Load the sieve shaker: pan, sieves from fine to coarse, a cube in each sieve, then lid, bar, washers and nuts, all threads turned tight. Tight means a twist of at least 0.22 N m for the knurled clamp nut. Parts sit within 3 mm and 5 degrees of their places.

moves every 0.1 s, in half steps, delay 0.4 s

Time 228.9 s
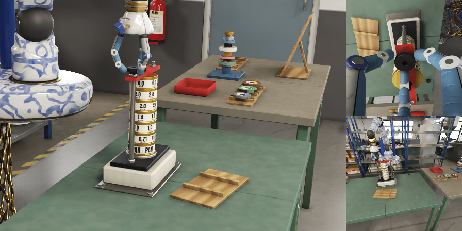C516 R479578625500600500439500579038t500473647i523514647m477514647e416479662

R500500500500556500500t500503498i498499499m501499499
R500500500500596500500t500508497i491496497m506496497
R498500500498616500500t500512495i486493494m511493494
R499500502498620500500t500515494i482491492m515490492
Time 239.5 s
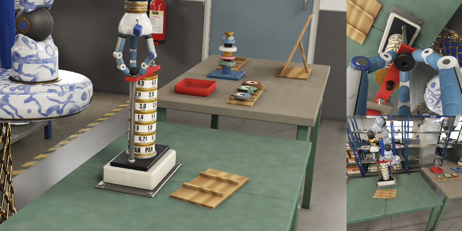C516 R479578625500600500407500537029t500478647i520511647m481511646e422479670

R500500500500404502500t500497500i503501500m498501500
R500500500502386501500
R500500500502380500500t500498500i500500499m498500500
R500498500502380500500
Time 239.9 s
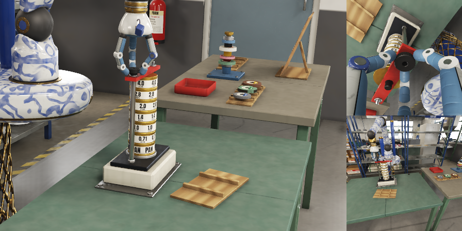C516 R479578625500600500405500530033t500476647i522513647m480513647e422479670

R500498500500380500500i499500500
R500500500500380500500
R500500500502380500500
R500500500502380500500
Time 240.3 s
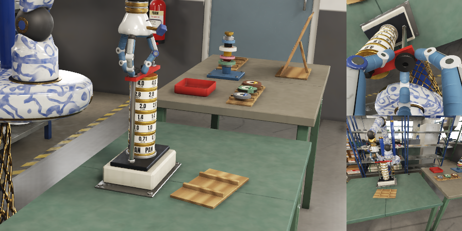C516 R479578625500600500410500456038t500473647i524514647m478514647e421479669

R500500498502382500500
R500500500500382500500
R500500500500380500500
R500500500500378500500
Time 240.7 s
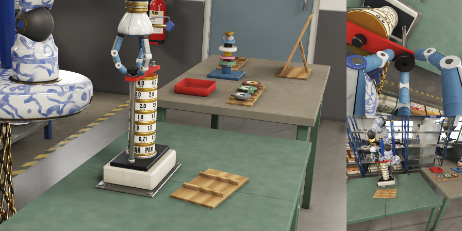C516 R479578625500600500477500403038t500473647i523514647m477513647e420479668

R500500500502382501500
R500500500502380501500
R500500500502380500500
R500498500500380500500e491500490
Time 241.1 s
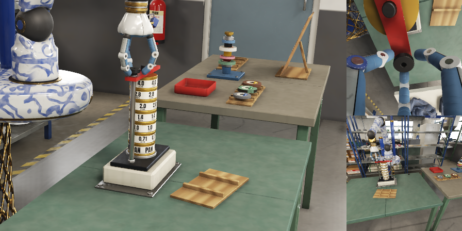C516 R479578625500600499560499420038t500473647i523514647m477513647e419479667

R500498500500380500500
R500500500500380500500
R500500500502380500500
R500500500502380500500
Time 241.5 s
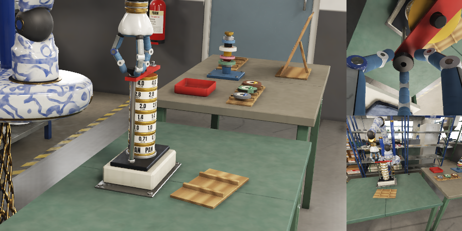C516 R479578625500600500599500483038t500473647i523514647m477513647e419479666

R500500500500382500500
R500498500500380500500
R500498500500382500500
R500500500502382500500
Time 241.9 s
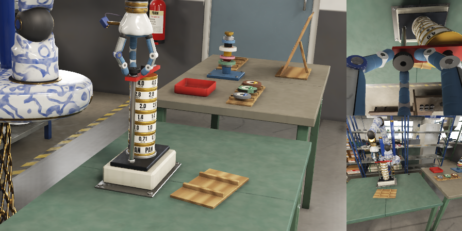C516 R479578625500600500569500573038t500473647i523514647m477513647e418479664

R500500500502388500500
R500500500500428500500
hold
hold
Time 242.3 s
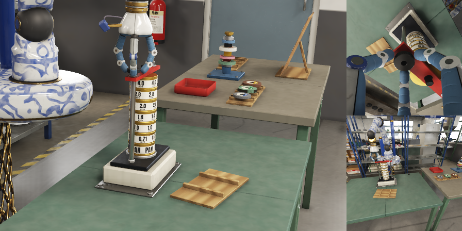C516 R479578625500600500489500599038t500473647i523514647m477513647e417479663

hold
Rt500506500i495497500m505497500
R500498500500504500500
R500498500500510500500t500506500i495497500m505497500
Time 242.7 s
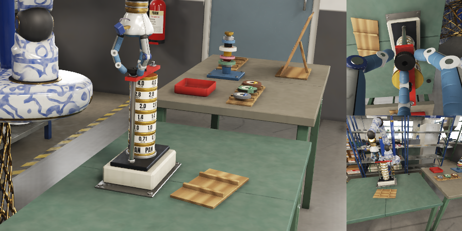C516 R479578625499600500439500579038t500473647i523514647m477513647e416480662

R500500500500520498500t500501499i500500499m505497499
R500500500500552500500t500508497i490494496m509495496
R500500500500588500500t500514493i481490490m516490491
R500500500500606500500t500516493i479489490m517490490
R498500500500610500500t500517492i478488488m518489489
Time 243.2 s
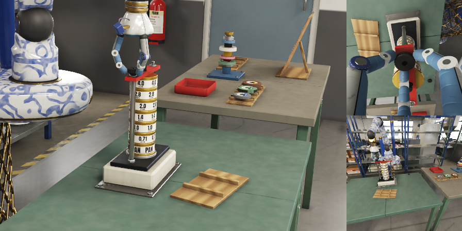C516 R479578625499600500442500582031t500477647i521512648m480512647e416479662

R498500500500610500500t500518491i476487487m520488488
R499498502500610500500t500519491i476487486m521487487
R499498502498612500500
R500500502500612502500
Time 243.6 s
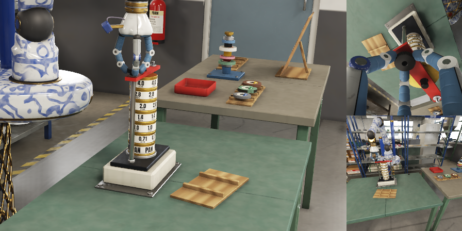C516 R479578625500600500483500599028t500478647i521512647m482511646e417479663

R500498502500610500500
R500498502500610500500e500498500
R501500504500610500500
R501500504500610500500
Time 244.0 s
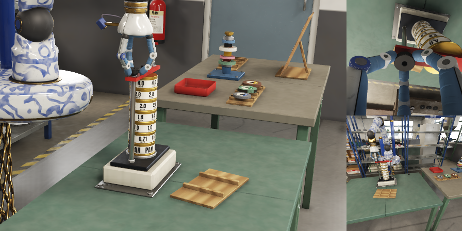C516 R479578625500600500567500574028t500478646i520512646m482510646e418479665

R501498504498612500500
R503498503500610500500i478486487m523489487
R503500503500608500500
R503500503500610500500
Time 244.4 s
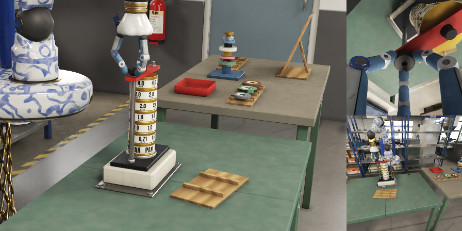C516 R478578625500600500599500513028t500478646i520512646m482510646e418479665

R503498503498610500500
R503498503498606500500
R505500503500588498500
R504500501500570498500
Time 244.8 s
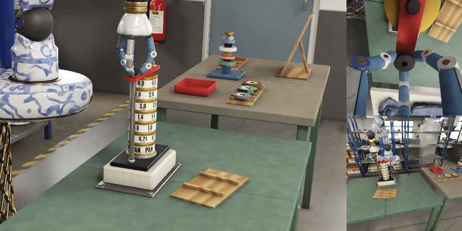C516 R478578625500600500578500437028t500478646i519512646m482510646e419479666

R504498501500558500500
R504498501500556500500
R504498501500556500500
R504498501498556500500
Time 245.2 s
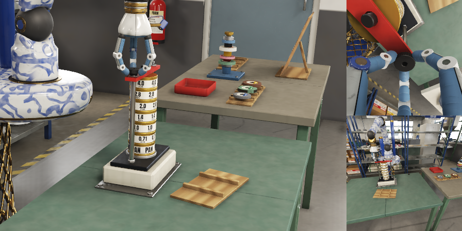C516 R478578625500600500505500400028t500478646i520512646m482511646e420479667

R504498499498554500500
R504498499500556498500m521486487
R504498499500556498500
R504498499498556500500
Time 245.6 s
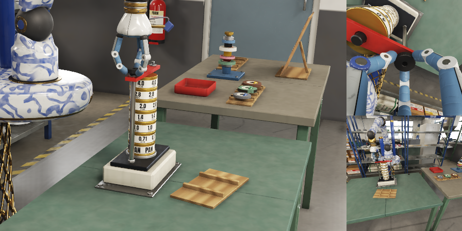C516 R478578625500600500468500405028t500478646i520512646m482511646e421479668

R504498499498556500500i475489487m520484487
R504498499500558500500
R501498498500558500500i474491487m519481487e497502497
R501498498500556500500
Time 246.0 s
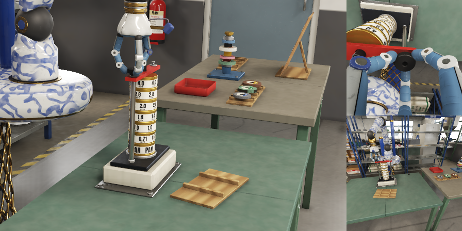C516 R478578625500600500430500429028t500479646i521510646m483513646e421479669

R501498498498556499500
R501498498498554500500i473493487m517480487
R501498498500542500500
R501498498500530500500i471495487m515477487
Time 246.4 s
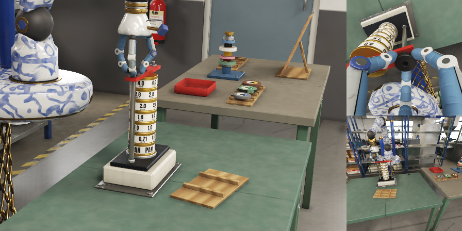C516 R478578625499600500407500463028t500479646i522509646m484514646e421479669

R500500500500488500500i471497486m515475486
hold
Rt501518491i471498487m515474486
hold
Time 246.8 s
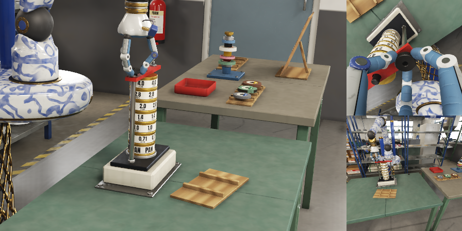C516 R479578625500600500400500497028t500479646i522507646m485515646e422479669

hold
R499500502500500500500t500509496i487496495m510488494
Rt500501500i500499500m501500500
Rt500499500i501501500m499500500
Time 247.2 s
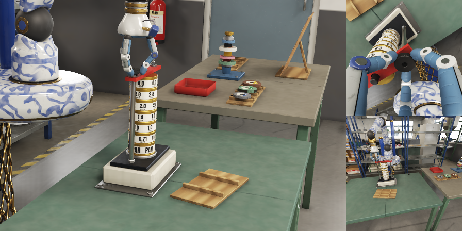C516 R479579625500600500400500491027t500479646i521508646m483514646e422479669

R500496502t500499500m498500500
R500476502t500498500i500502500m498500500
R499456504t500498500i501502500m498501500
R498452523500490500500t500492500i506506500m492503500
R497464546500476500500t500492500i506506500m491502500
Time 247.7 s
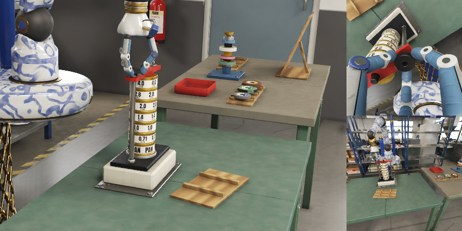C516 R478578625500600500400500491031t500477647i523508647m483516647e421479669

R497484575500460500500i504505500
R494502597500450500500m496500500
R489518604500444502500t500499500m498499500
R488528604502442501500i500501500
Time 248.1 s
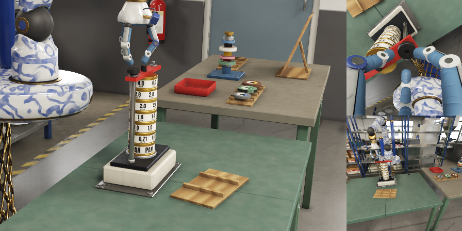C516 R478570629500600500401500486041t500471647i526512647m477517647e418478672

R486538599502442500500
R483546595502442500500
R482552591502442500500
R483560587502442501500
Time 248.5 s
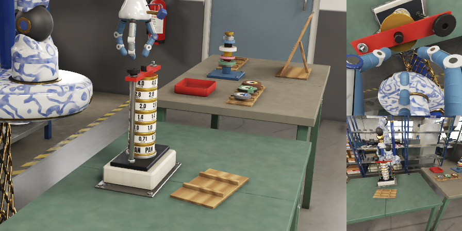C516 R476572649500600499413499451050t500467647i529516647m472517647e410476678

R485566585502442501500
R488570582502442500500
R493570578502446500500
R498574579502448500500
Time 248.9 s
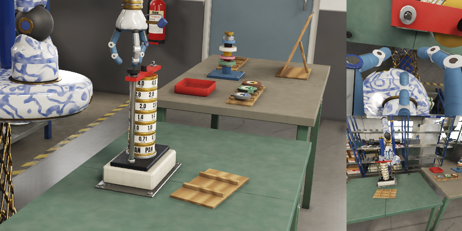C516 R473581666500600499437499423050t500467647i529516647m472516647e406475681

R504574580502448500500
R508572580502448500500
R510572580502448500500
R513572581502450500500
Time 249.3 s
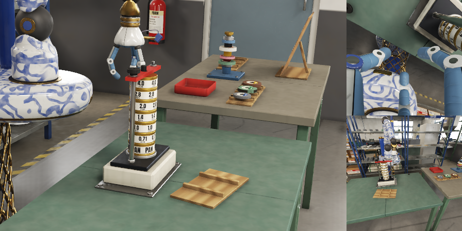C516 R470597686499600499479499402050t500467647i529516647m472516647e412476682

R511572582502448500500
R511568582502448500500
R509568584503446497500
R507568585501446498500
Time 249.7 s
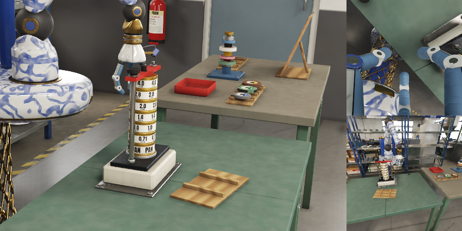C516 R471613703499600499517499401050t500467647i529516647m472516647e429481686

R505570583502446500500
R504570580502448500500e550562559
R503574569502452500500
R500574558502460500500
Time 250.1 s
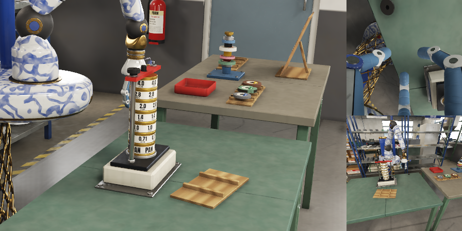C516 R473626718500600499549500413050t500467647i529516647m472516647e445490696

R501564537501476498500
R500548516501488498500
R499524504
hold
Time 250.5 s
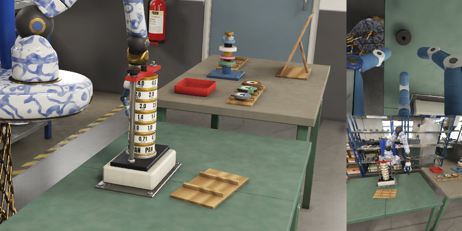C516 R473643736499600499580500440050t500467647i529516647m472516647e456503710

hold
hold
R504512501t500506500i495497500m505497500
R505524503
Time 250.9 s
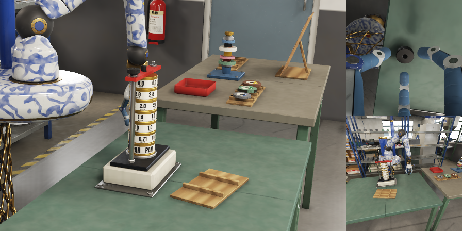C516 R473651740500600500585500448050t500467647i529516647m472516647e459512718

R505528503t500506500i495497500
R500524500t500506500i495497500m505497500
R500514498t500505500i495497500m505497500
R500506500t500505500i495497500m505497500
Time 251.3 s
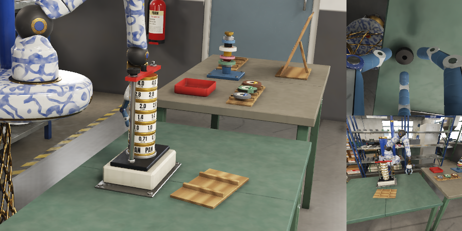C516 R474653740500600500585500448045t500470647i527515647m474515647e460513718

Rt500501500i495497500m501500500
R500500500t500502499i497499499m503498499
Rt500506497i493496496m508495496
Rt500510496i489494494m513492494
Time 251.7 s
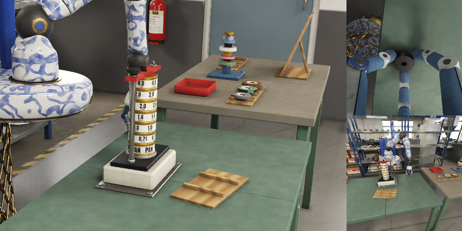C516 R474657740500600500585500447032t500477647i521512647m479512647e461517721

Rt500508497i491495496m510494496
hold
R500496500
R500484500
R500468498
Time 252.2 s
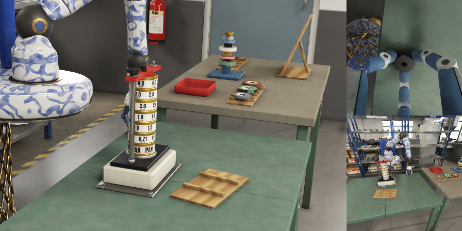C516 R474657741500600500585500448029t500478646i519511646m479512647e461517721

R497444497500498500500
R496422493500494500500
R494404485500488500500e472430431
R490396478499486502500t500509497i490494496m511493495
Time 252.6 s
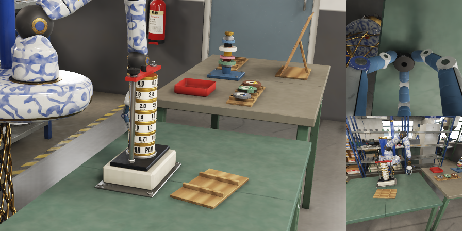C516 R474657741500600500585500448029t500478646i519511646m479512647e461516720

R488394470499480502500t500510496i489493494m513492494
R487398466500476502500i488493494
R486398460500472502500
R486400454500468502500
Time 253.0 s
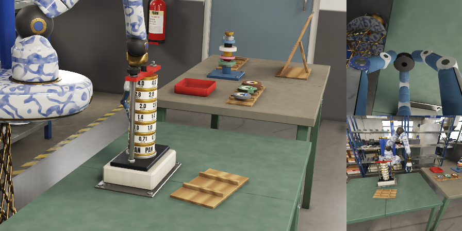C516 R473644739501600500587500450029t500478646i519511646m480512647e456504711

R487402450498464500500
R490404445498460500500
R493408440500454502500
R498412435500448502500
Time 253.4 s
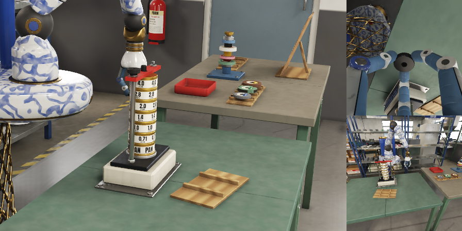C516 R471619732501600500594500466029t500478646i519511646m480512647e444489694

R500416428499442502500
R501422425499438502500
R505430422499434502500
R507438422500432502500
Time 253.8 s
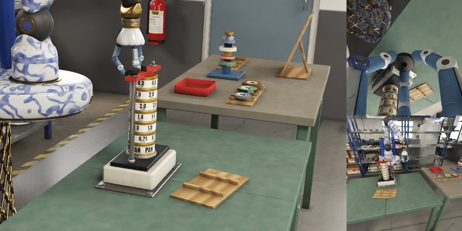C516 R468599720501600500600499495029t500478646i519511646m480512647e424479684

R511448423500432500500
R512458427498432500500
R516466432498432500500
R518472433498432500500
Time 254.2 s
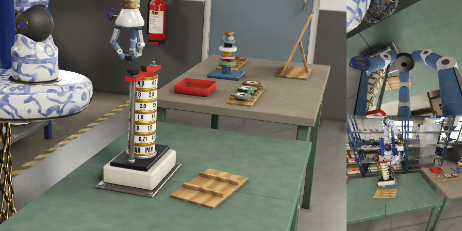C516 R469584707501600500595499532029t500478646i519511646m480512647e403475688

R524476434498432500500
R529480437498432500500
R536484439500432500500
R538486441500432500500
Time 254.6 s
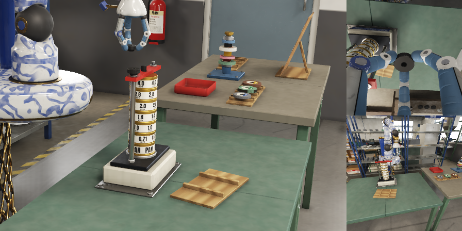C516 R471573690500600501563499578029t500478646i519511646m480512647e398475689

R545490441500432500500
R547494442500434498500
R543502452500444498500
R532508465498458499500
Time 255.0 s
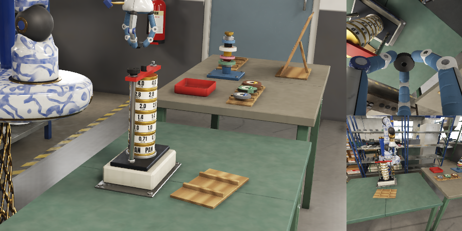C516 R476569678500600500524500597029t500478646i519511646m480512647e403475685

R518506481498476499500
R507502494
Rt500509497i491495496m511492495
Rt500507497i492496497m509493496
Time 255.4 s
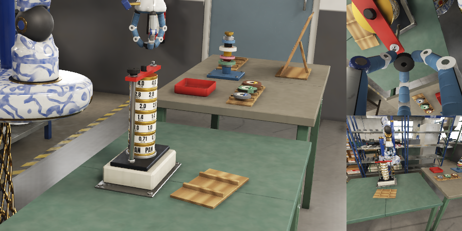C516 R487568665500600501472499596029t500478646i519511646m480512647e413476678

R500502500
R500516498
R500530498
R500530498
